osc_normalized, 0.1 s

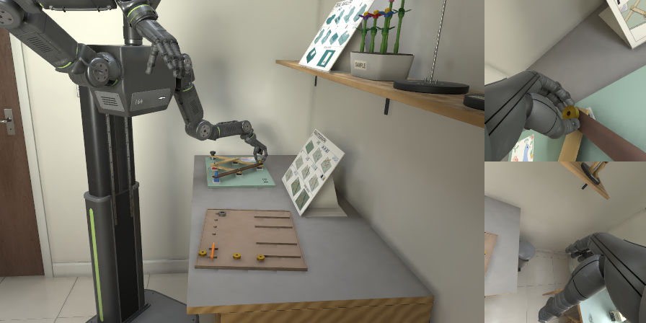R 452 -306 582, 0 0 -100, 100 0 0, 81, tips 13 -10 103, 18 89 104, 3 90 105, -11 90 102, -24 88 86. L 218 690 64, -1 1 -100, -66 -75 0, 17, tips 14 -24 104, 21 -53 105, 5 -54 105, -8 -34 48, -18 -33 44. Base. Camera 1067 -1019 657, -46 83 -30, 87 50 3

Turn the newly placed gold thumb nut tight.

[0.000, 0.000, 0.000, 0.000, 0.000, 0.000, -1.00, 0.000, 0.000, 0.000, 0.000, 0.000, 0.000, 0.000, 0.000, 0.000, 0.000, 0.000, 0.000, 0.000, 0.000, 0.000, -0.001, -0.001, 0.002, -0.001, -0.003, -0.286, 0.95, 0.000, 0.000, 0.000, 0.000, 0.000, 0.000, 0.000, 0.000, 0.000, 0.000, 0.000, 0.000, 0.000, 0.000, 0.000, 0.000, 0.000, 0.000]
